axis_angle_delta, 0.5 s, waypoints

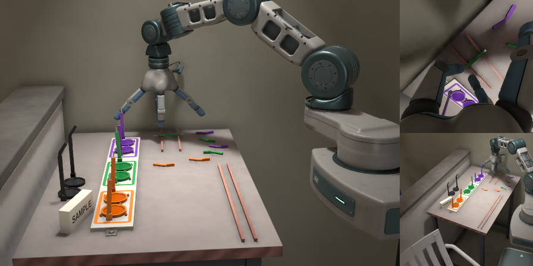R 433 -530 59, -1 -5 -100, 8 100 -5, 18, tips 0 -19 158, 124 0 138, 0 19 157, -124 0 138. Base. Camera 658 936 494, -22 -93 -31, -97 23 0

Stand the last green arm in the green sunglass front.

position: -1.7 0.2 -4.1; rotation: -0.03 0.05 1.00 0.5; gripper: 1.9; thumb: 0.0 -0.1 0.0; index: 0.0 0.0 0.0; middle: 0.0 0.0 0.0; ring: 0.0 0.0 0.0
